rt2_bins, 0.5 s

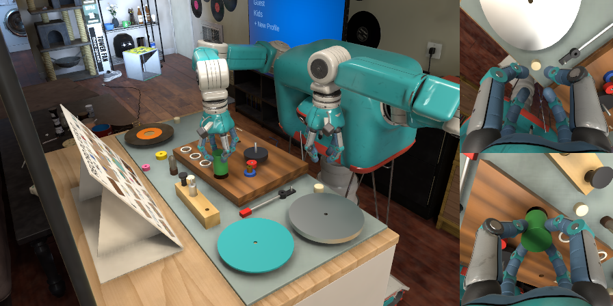R 497 49 107, 0 0 -100, -9 -100 0, 33, tips 0 -23 122, 23 0 122, 0 23 122, -22 0 122. L 325 241 137, 0 0 -100, 100 9 0, 31, tips 0 23 123, 22 0 123, 0 -22 123, -23 0 123. Base. Camera 883 797 584, -42 -76 -49, -86 52 -6

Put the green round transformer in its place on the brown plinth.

0 128 128 124 128 128 128 218 128 128 128 128 127 128 129 128 128 128 127 129 128 128 128 128 128 128 190 128 128 128 128 128 128 128 128 128 128 128 128 128 128 128
